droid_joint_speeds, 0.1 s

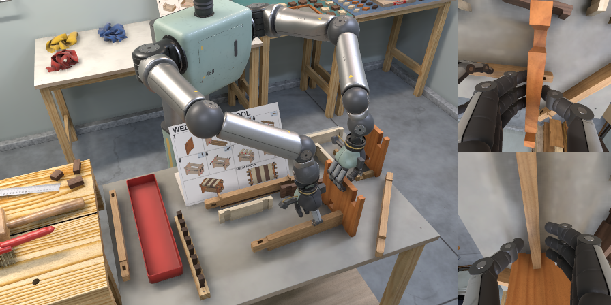R joints 92 16 -116 73 -55 13 -9, 614 -56 945, 2 20 -98, -94 34 5, 31, tips 0 -25 145, 23 24 147, 0 23 147, -23 23 147. L joints 101 11 -119 68 -65 23 39, 631 82 1019, -2 -8 -100, 34 93 -8, 12, tips 0 15 144, 23 -14 146, 0 -14 145, -23 -14 146. Torso joints 845. Base. Camera 1126 -832 1995, -58 49 -65, 67 74 -3

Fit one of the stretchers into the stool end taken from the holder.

[0.00, 0.01, 0.00, 0.02, 0.00, -0.01, 0.01, 0.76, 0.000, 0.000, 0.000, 0.000, 0.000, 0.000, 0.000, 0.000, 0.000, 0.000, 0.000, 0.000, 0.03, 0.02, 0.01, 0.03, -0.02, 0.00, 0.01, 1.00, 0.000, 0.121, 0.050, 0.000, -0.070, 0.030, 0.000, -0.080, 0.040, 0.000, -0.080, 0.040, 0.001, 0.000, 0.000, 0.00]
